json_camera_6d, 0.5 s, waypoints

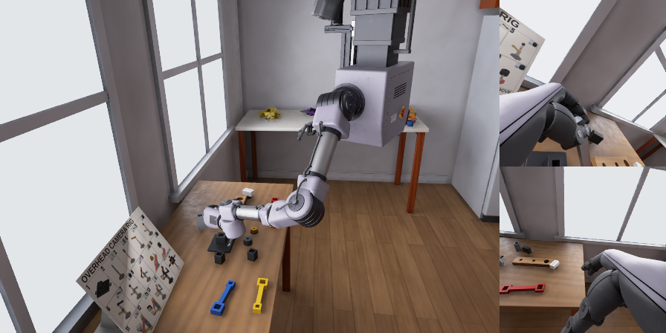R 326 -148 1897, -18 98 -4, -87 -14 47, 96, tips 15 -12 123, 26 105 124, 5 106 125, -11 40 66, -27 38 60. L -132 172 1436, 14 -10 98, 99 4 -13, 5, tips 16 -40 122, 21 -55 123, 5 -66 124, -12 -43 56, -28 -40 51. Base. Camera 897, -5 -92 -38
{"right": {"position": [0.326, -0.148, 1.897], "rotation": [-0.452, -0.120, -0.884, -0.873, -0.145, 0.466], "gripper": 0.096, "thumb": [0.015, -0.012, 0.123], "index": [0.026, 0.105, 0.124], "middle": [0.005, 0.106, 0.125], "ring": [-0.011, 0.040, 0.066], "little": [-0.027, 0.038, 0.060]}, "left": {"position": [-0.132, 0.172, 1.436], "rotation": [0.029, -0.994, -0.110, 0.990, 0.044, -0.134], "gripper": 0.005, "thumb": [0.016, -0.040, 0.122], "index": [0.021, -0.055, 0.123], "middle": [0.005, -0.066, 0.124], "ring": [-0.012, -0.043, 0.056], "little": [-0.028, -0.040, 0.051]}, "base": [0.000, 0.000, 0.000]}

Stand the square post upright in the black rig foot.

{"right": {"position": [0.329, -0.150, 1.901], "rotation": [-0.469, -0.125, -0.874, -0.862, -0.152, 0.484], "gripper": 0.096, "thumb": [0.015, -0.012, 0.123], "index": [0.026, 0.105, 0.124], "middle": [0.005, 0.106, 0.125], "ring": [-0.011, 0.040, 0.066], "little": [-0.027, 0.038, 0.059]}, "left": {"position": [-0.130, 0.177, 1.449], "rotation": [0.034, -0.993, -0.111, 0.987, 0.051, -0.150], "gripper": 0.000, "thumb": [0.018, -0.070, 0.105], "index": [0.022, -0.054, 0.122], "middle": [0.005, -0.037, 0.107], "ring": [-0.012, -0.042, 0.056], "little": [-0.027, -0.040, 0.051]}, "base": [0.000, 0.000, 0.000]}
